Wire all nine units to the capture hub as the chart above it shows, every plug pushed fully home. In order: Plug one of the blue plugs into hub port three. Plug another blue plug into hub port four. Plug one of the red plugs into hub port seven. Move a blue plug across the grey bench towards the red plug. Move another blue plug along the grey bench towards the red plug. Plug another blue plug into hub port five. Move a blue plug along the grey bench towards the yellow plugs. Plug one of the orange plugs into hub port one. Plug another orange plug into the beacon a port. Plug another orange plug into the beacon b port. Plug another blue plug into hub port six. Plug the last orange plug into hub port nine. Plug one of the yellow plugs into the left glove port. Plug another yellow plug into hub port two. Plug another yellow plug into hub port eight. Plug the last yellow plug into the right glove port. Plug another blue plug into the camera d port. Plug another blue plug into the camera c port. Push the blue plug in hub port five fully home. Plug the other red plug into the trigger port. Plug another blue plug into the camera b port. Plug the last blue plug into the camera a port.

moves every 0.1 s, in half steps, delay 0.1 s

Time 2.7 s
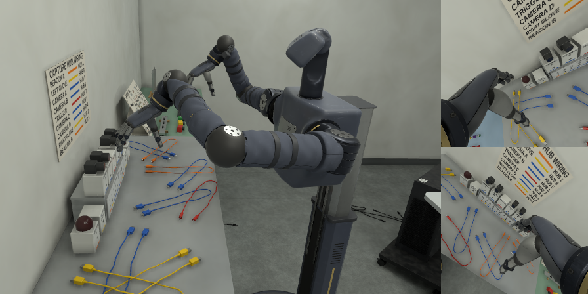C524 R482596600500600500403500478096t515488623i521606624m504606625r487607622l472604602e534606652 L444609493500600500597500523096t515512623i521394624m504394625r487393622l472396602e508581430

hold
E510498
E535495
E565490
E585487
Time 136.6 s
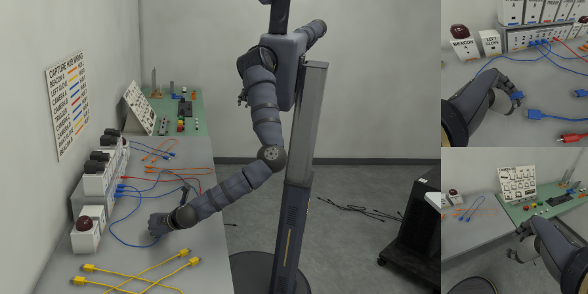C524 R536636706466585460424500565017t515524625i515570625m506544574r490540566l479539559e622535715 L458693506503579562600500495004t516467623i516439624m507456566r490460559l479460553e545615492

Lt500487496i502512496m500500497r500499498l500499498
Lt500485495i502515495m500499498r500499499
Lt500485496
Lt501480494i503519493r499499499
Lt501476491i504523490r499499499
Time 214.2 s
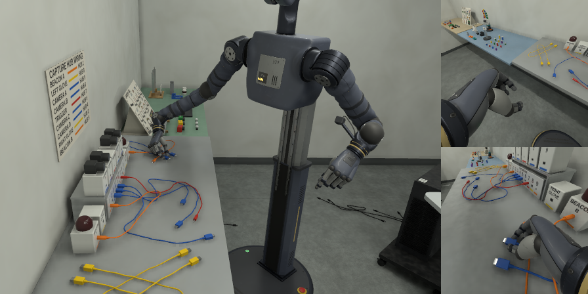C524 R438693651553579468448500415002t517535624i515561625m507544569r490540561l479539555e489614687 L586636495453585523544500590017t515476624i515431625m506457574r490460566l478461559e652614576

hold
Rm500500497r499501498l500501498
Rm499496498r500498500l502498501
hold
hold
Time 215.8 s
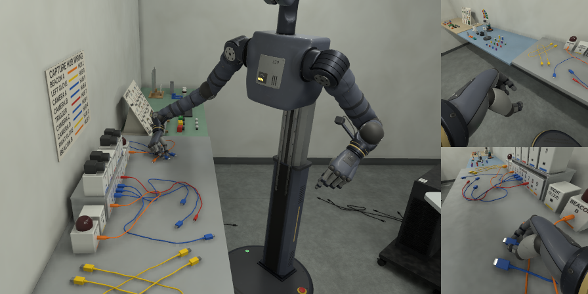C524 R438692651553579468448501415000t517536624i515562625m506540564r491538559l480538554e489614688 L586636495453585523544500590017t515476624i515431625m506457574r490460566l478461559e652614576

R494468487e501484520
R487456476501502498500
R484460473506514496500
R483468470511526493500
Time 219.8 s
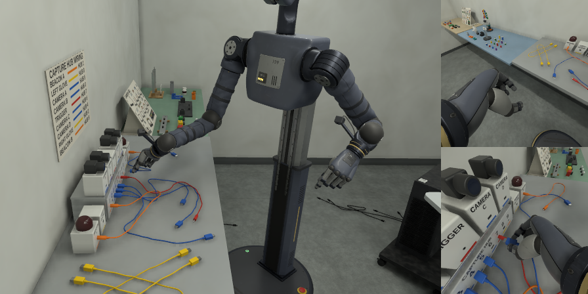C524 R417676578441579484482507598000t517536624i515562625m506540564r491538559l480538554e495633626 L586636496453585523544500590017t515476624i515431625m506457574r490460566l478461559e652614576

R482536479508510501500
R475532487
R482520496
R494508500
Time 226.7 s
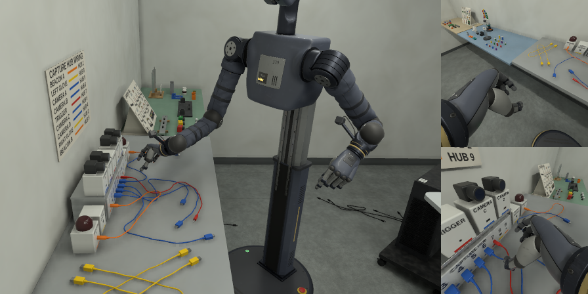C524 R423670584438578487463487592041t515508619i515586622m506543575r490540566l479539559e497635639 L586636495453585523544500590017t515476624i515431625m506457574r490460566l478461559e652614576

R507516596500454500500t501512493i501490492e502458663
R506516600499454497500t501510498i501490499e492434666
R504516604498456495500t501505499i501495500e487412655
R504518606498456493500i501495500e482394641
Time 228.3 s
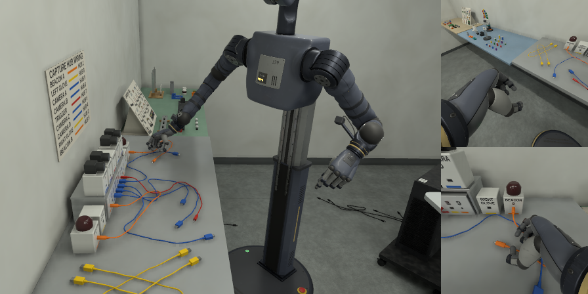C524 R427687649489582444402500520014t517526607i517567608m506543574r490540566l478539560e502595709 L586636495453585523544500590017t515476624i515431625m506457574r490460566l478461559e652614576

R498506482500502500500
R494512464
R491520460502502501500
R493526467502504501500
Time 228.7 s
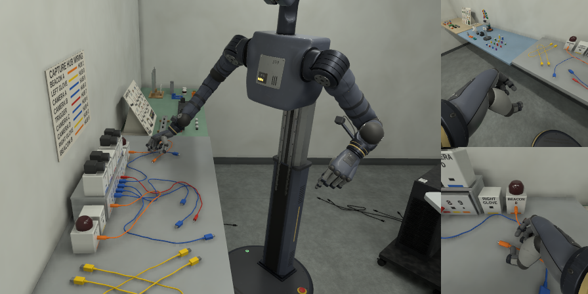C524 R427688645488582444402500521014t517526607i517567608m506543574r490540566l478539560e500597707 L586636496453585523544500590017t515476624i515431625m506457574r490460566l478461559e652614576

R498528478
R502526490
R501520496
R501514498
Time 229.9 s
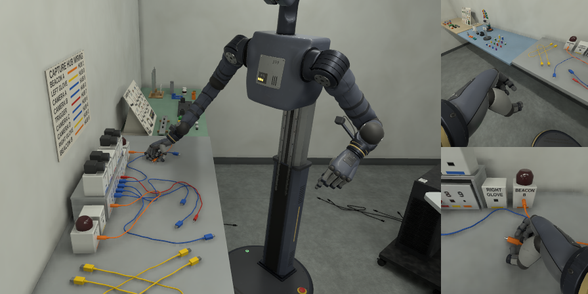C524 R426697640487583445403500523014t517526607i517567608m506543574r490540566l479539560e500606701 L586636495453585523544500590017t515476624i515431625m506457574r490460566l478461559e652614576

R499504502t500505500i500495500
Ri501495500
Ri501495500
Rt500502500i501495500
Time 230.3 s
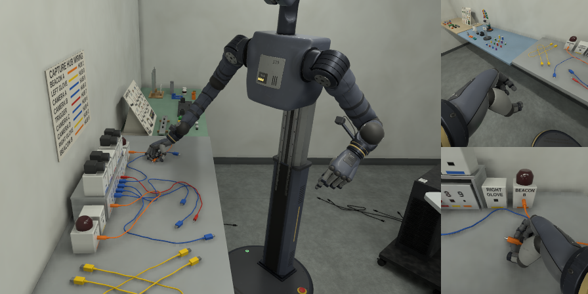C524 R426697640487583446403500523005t518532607i518561608m506543574r490540566l479539560e500606701 L586636495453585523544500590017t515476624i515431625m506457574r490460566l478461559e652614576

Rt500503500i501495500
Rt500500499i500499499
Rt500509495i501491494m500500499r500500499l500500499
Rt502518490i503483488m500500497r500500497l500500497
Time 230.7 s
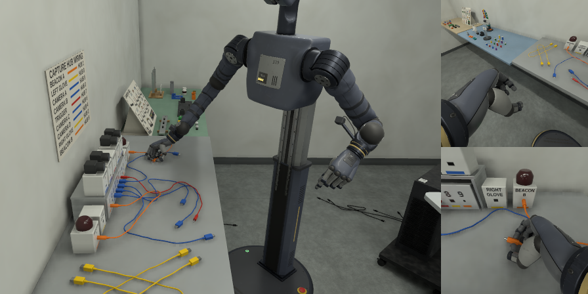C524 R426697640487583446403500523003t518532607i519558608m506543574r490540566l479539560e500606701 L586636495453585523544500590017t515476624i515431625m506457574r490460566l478461559e652614576

Rt503523486i505478485
Rm500500497r500500497l501500497
Rm500500497r500500497l501501497
R503502499m500500497
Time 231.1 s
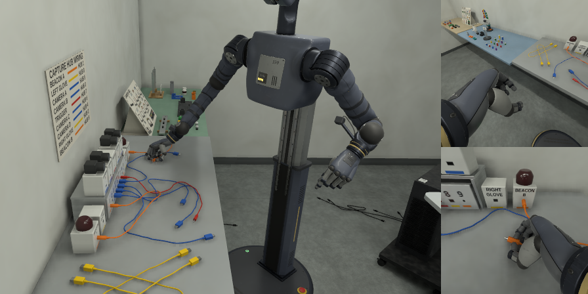C524 R425697640487583446403499523000t518535605i519556607m506543571r490540563l479539557e500606701 L586636495453585523544500590017t515476624i515431625m506457574r490460566l478461559e652614576

Rm500500497r500500497l500500498
Rm500500497r500500497l500500498
hold
R501502498507500498500m500500497r500501497l500501498
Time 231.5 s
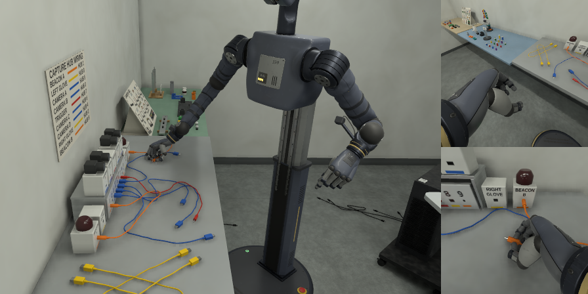C524 R425697640487583446403500523000t518535606i519556607m506543567r490540559l479540554e500606701 L586636495453585523544500590017t515476624i515431625m506457574r490460566l478461559e652614576

R501500498514500497500e456474503
R500502500510502497500t502520488i504480487m500501497r500501498l500501498
Rt502518489i504482488r500501498
Rt501514492i503486491l500501499
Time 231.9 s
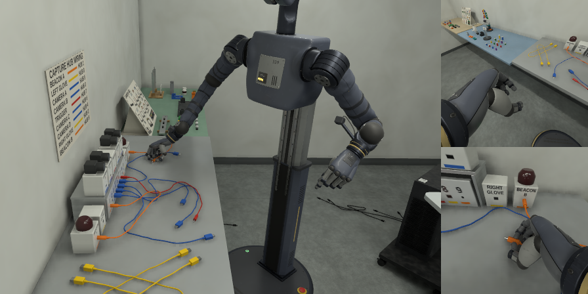C524 R426697640488587451403499524000t518535606i519556607m506544564r490541557l479541552e495602702 L586636495453585523544500590017t515476624i515431625m506457574r490460566l478461559e652614576

Rt502516491i503483490m500501499r500501499
Rt502517490i504482489m499496501r500496502l502497503
hold
hold
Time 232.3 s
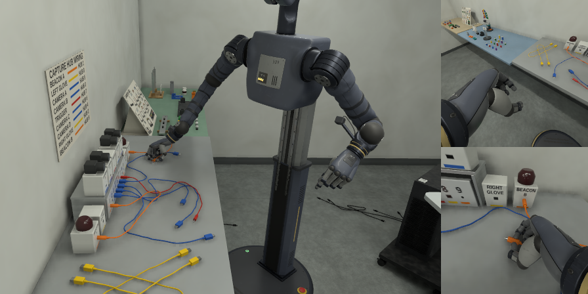C524 R426697640488587451403499524000t518535606i519556608m506542563r490540557l479540552e495602702 L586636495453585523544500590017t515476624i515431625m506457574r490460566l478461559e652614576

hold
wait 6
R500498500
R500492500
R500486500
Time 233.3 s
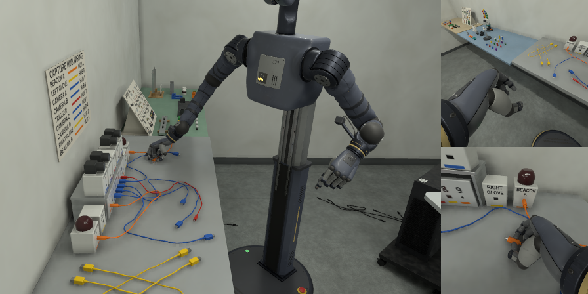C524 R426697640488587451403500524000t518535606i518556608m505540564r491538559l480538554e495602702 L586636495453585523544500590017t515476624i515431625m506457574r490460566l478461559e652614576

R500480500
R500468496500502500500
R502458490500508500500e481470512
R502462482499518502500e488486504
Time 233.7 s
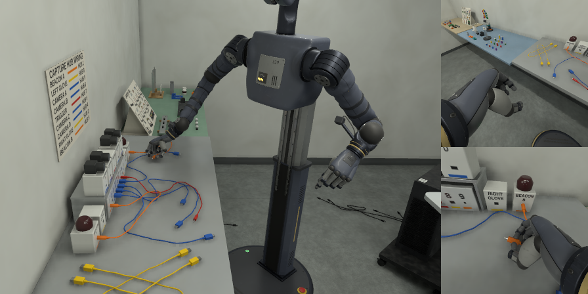C524 R426691639487587452403500525000t518535606i518556608m505540564r491538559l480538554e493598704 L586636496453585523544500590017t515476624i515431625m506457574r490460566l478461559e652614576

R503472475501528503500
R504478472501534503500
R505482470501536503500
R502486467499536502500
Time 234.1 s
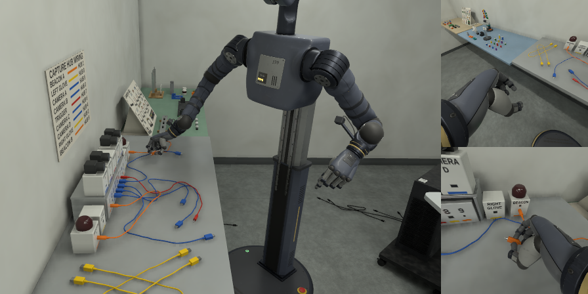C524 R426685634475586456411498546000t518535606i518556608m505540564r491538559l480538554e493599703 L586636495453585523544500590017t515476624i515431625m506457574r490460566l478461559e652614576

R498490465499538502500e514560456
R498494465502538501500
R497494463502536501500
R495496462500536500500
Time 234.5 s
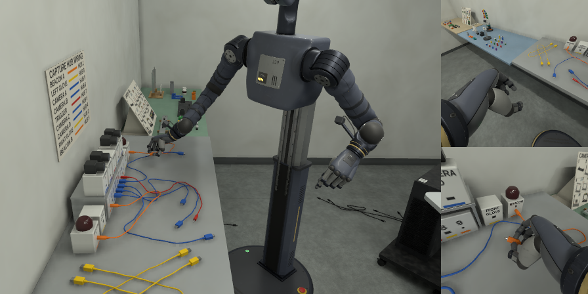C524 R425682627463586466428497569000t518535606i518556608m505540564r491538559l480538554e497612694 L586636496453585523544500590017t515476624i515431625m506457574r490460566l478461559e652614576

R493498461500536500500
R491500460500536500500
R488502457498536499500e493546414
R486504457498538499500e486538410
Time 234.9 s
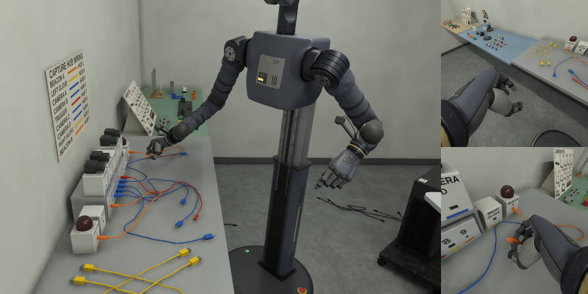C524 R424682619455586477450497587000t518535606i518556608m505540564r491538559l480538554e499626677 L586636496453585523544500590017t515476624i515431625m506457574r490460566l478461559e652614576

R482506455499538497500
R479510454499536497500
R474512454498534499500
R466516453498530499500
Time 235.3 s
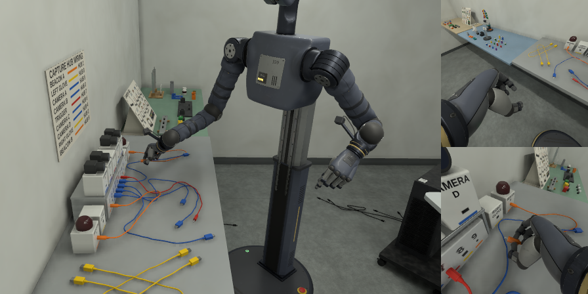C524 R419684609451587489477499597000t518535606i518556608m505540564r491538559l480538554e496633656 L586636495453585523544500590017t515476624i515431625m506457574r490460566l478461559e652614576

R460520458498522499500
R458520470498512499500
R459520483
R475512493
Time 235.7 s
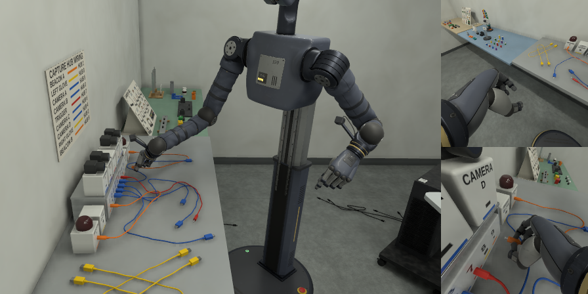C524 R410688601450587495491500600000t518535606i518556608m505540564r491538559l480538554e490633637 L586636495453585523544500590017t515476624i515431625m506457574r490460566l478461559e652614576

hold
hold
hold
hold
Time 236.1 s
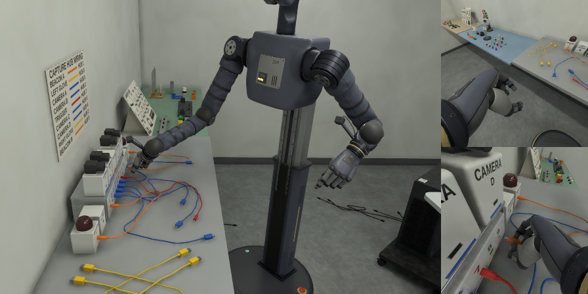C524 R408689600450587495490501600000t518535606i518556608m505540564r491538559l480538554e488632635 L586636496453585523544500590017t515476624i515431625m506457574r490460566l478461559e652614576

hold
R492504499501502498500
R484506498501504496500
R486502497
R491500497
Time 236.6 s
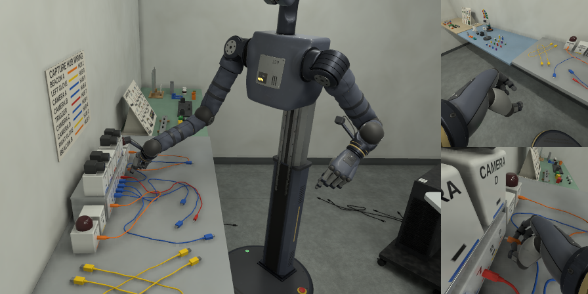C524 R407690600451587496492500600000t518535606i518556608m505540564r491538559l480538554e486631633 L586636496453585523544500590017t515476624i515431625m506457574r490460566l478461559e652614576

R492500497
R492498499
R492498499500502500500
R490500498
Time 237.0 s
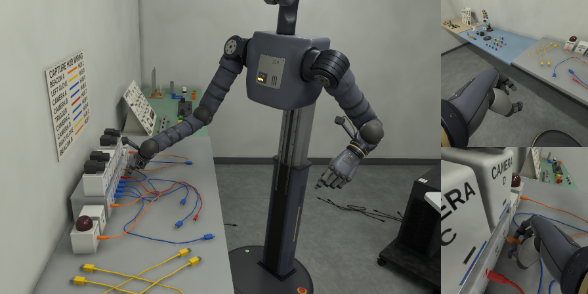C524 R405690600452588496492500600000t518535606i518557608m505540564r491538559l480538554e485630631 L586636495453585523544500590017t515476624i515431625m506457574r490460566l478461559e652614576

hold
R494498498
hold
hold
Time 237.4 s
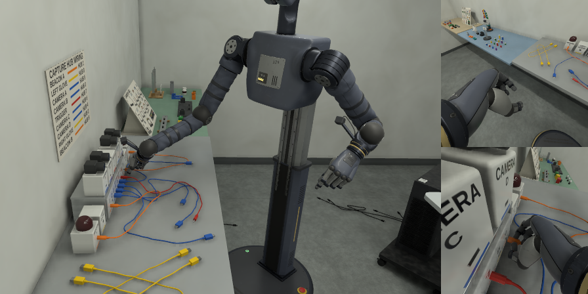C524 R404690600452588497493500600000t517535605i518557608m505540564r491538559l480538554e484630630 L586636495453585523544500590017t515476624i515431625m506457574r490460566l478461559e652614576

R494498498
R492496497
R491496497500502500500
R489496496
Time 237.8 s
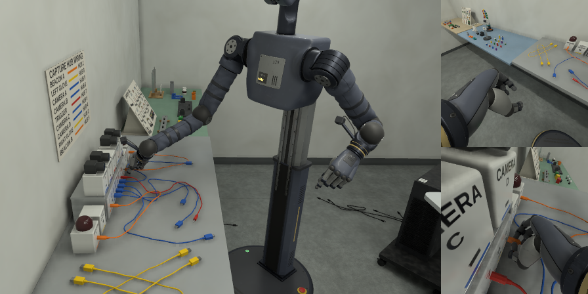C524 R404690600452588497493500600000t517535605i518557608m505540564r491538559l480538554e484629630 L586636496453585523544500590017t515476624i515431625m506457574r490460566l478461559e652614576

R485496494500502500500
R483496494498504499500
R483498494
R483498494499500502500
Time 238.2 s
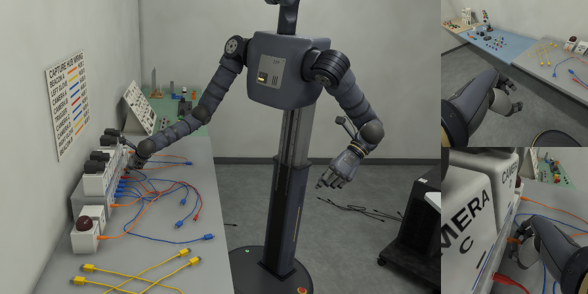C524 R403690600452588498496500600000t517535605i518557608m505540564r491538559l480538554e483629628 L587636496453585523544500590017t515476624i515431625m506457574r490460566l478461559e652614576

hold
hold
hold
hold
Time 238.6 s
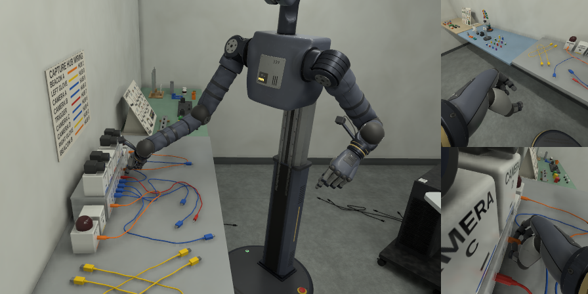C524 R402690600452588498496500600000t516535605i518557608m505540564r491538559l480538554e482628628 L587636496453585523544500590017t515476624i515431625m506457574r490460566l478461559e652614576

R494498498500496500500t502509496i502490495l500500501
R500498500500494500500t500499500i500499500l500500501
R502498501t500499500i500501500l501500500
R500498500500498500500t500497499i500502499l501500500
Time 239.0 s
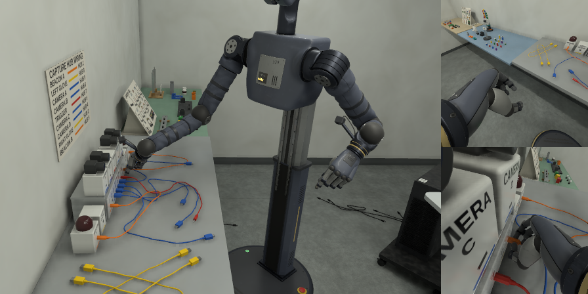C524 R402689600452588497494500600000t517534606i518558609m505540564r490538559l479538554e483629629 L586636496453585523544500590017t515476624i515431625m506457574r490460566l478461559e652614576

R502492501t500496500i500503499
R506484500t499493500i499508499m500501503r500500501l500500501e499500515
R515472501t500495501m501501505r500501505l500500502
R525460503t500498501i499505500m501502507l500501504
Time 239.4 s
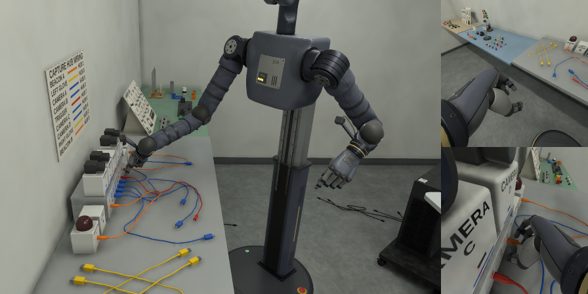C524 R403687600452588496493500600009t516528606i518564608m505541565r491538559l479538554e483629631 L586636495453585523544500590017t515476624i515431625m506457574r490460566l478461559e652614576

R538454506i500501500m501502507
R545456506t501501500m500502505l500501503
R531472503r500501501
Rr500501501
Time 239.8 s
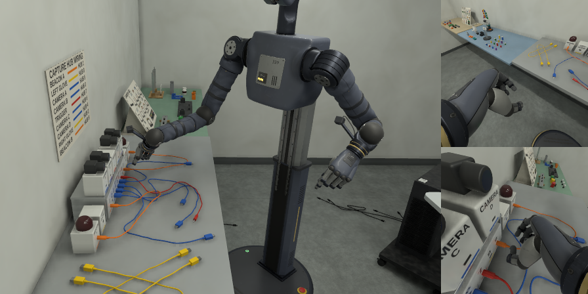C524 R412677601452588496493501600012t517528606i517567608m506543573r491539564l479539558e487632637 L586636496453585523544500590017t515476624i515431625m506457574r490460566l478461559e652614576

Rm500500501r500501501l500500501
Rr500501501
Rr500501501
Rr499501501
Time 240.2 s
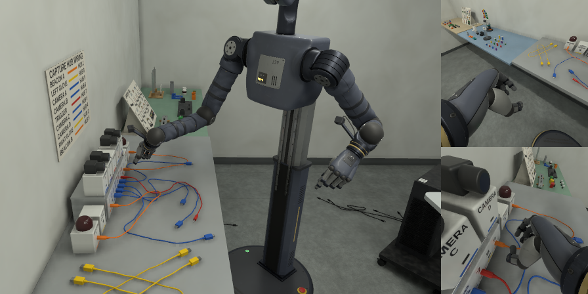C524 R412677601452588496493500600012t517528606i517567608m506543574r491540565l479539559e488632638 L586636495453585523544500590017t515476624i515431625m506457574r490460566l478461559e652614576

R509488499499496497500t499496500i499503500
R523470496496490492500
R526460499493480485500i500502500
R518458502491470479500t500499500
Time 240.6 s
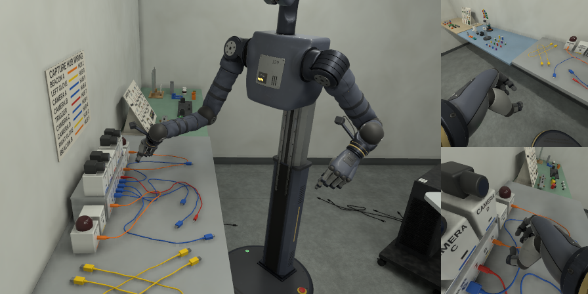C524 R415673600456590492487503599016t517525606i517569608m506543574r490540566l479539560e489632640 L586636495453585523544500590017t515476624i515431625m506457574r490460566l478461559e652614576

R512458507489464477500e489490553
R510458512490462475500e484486556
R506456517490460475500e484484554
R508456520491458478500e486482555
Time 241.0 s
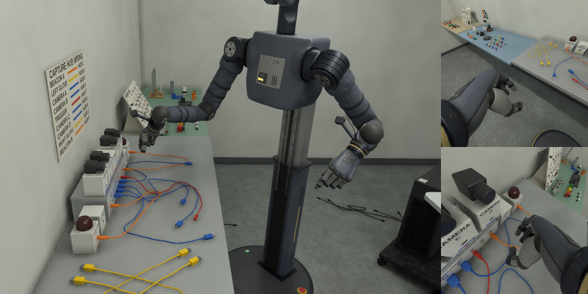C524 R419664601478594476462515591017t517524606i517569608m506543574r490540566l479539560e487631651 L586636496453585523544500590017t515476624i515431625m506457574r490460566l478461559e652614576

R508454524491458479500e487478557
R511454528492458482500e487474557
R512454532494458483500
R512454536493456485500
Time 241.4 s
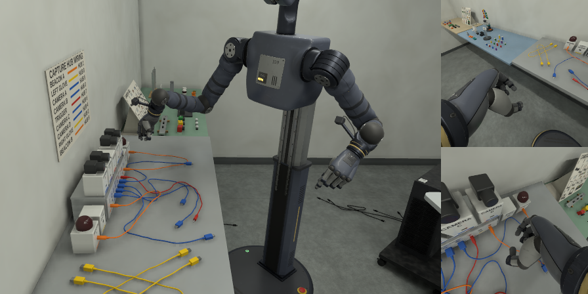C524 R422653606501594466438527574017t517524606i517569608m506543574r490540566l479539560e485626664 L586636495453585523544500590017t515476624i515431625m506457574r490460566l478461559e652614576

R517454540492454486500
R520454544493454491500
R526454546491454495500
R531456548492454497500
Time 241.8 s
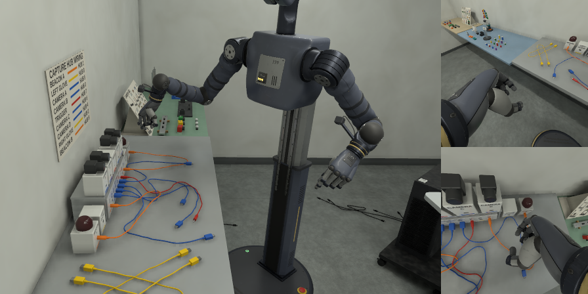C524 R427643616522591465419537546017t517524606i517569608m506543574r490540566l479539560e485619678 L586636495453585523544500590017t515476624i515431625m506457574r490460566l478461559e652614576

R535460549490454503500
R540466547488456508500
R546474543486458514500
R550480538483460517500
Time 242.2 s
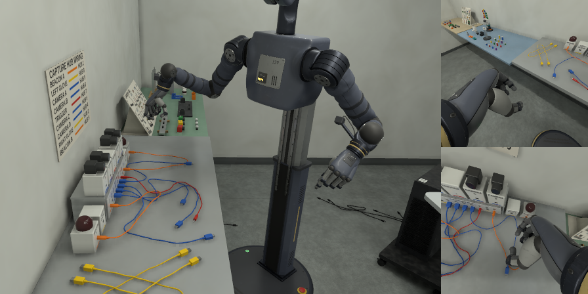C524 R436634626530590467407535513017t517524606i517569608m506543574r490540566l479539560e494614691 L586636496453585523544500590017t515476624i515431625m506457574r490460566l478461559e652614576

R552486532482462521500
R554494526478464524500
R555502518476468523500
R553508511475470523500
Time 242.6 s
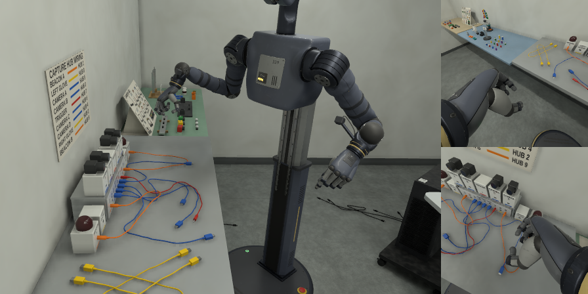C524 R447632633525589461404518481017t517524606i517569608m506543574r490540566l479539560e518614697 L586636496453585523544500590017t515476624i515431625m506457574r490460566l478461559e652614576

R554514505477476521500
R557520496484484515500
R546518491490490509500
R521510495
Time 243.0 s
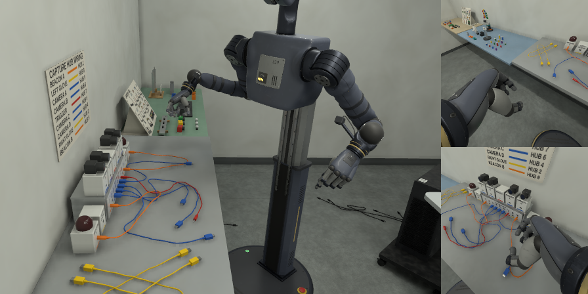C524 R459635633519586452406501465017t517524606i517569608m506543574r490540566l479539560e542614693 L586636496453585523544500590017t515476624i515431625m506457574r490460566l478461559e652614576

hold
hold
hold
hold
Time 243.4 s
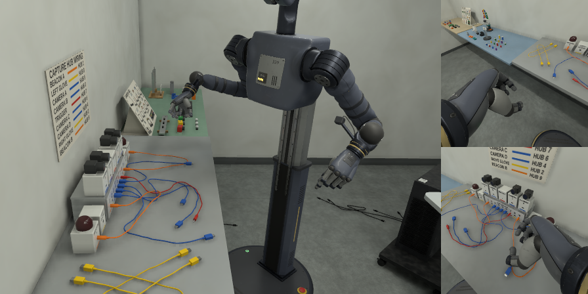C524 R460636632519585451407500464017t517524606i517569608m506543574r490540566l479539560e546614692 L586636495453585523544500590017t515476624i515431625m506457574r490460566l478461559e652614576

B501500501
B504500508
R500500500 B511500519
R499500497 B520500531
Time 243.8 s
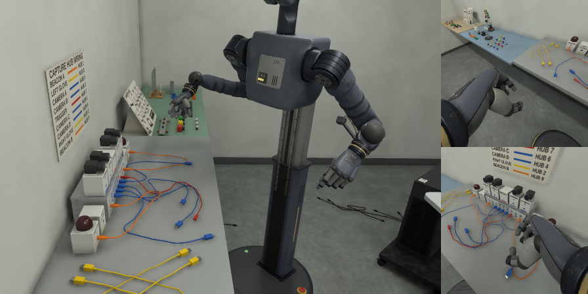C524 R459636629520585452408500461017t517524606i517569608m506543574r490540566l479539560e545614691 L589636495453585522541500591017t515476624i515431625m506457574r490460566l478461559e652614577

B527501539
R495502491 L496502494 B533501547
B537501554
R499500497 B540501560
